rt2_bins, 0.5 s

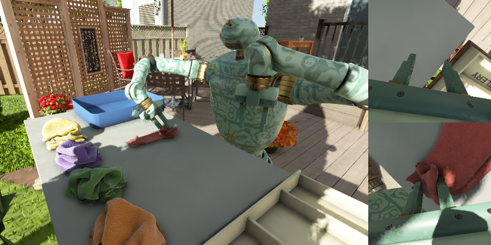R 493 -108 834, -38 54 -75, 44 -61 -66, 26. L 444 288 972, 0 0 -100, -35 94 0, 50. Base. Camera 975 620 1232, -58 -72 -39, -78 62 1

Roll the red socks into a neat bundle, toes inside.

0 133 121 142 111 114 128 173 128 128 128 128 128 128 139 128 128 128
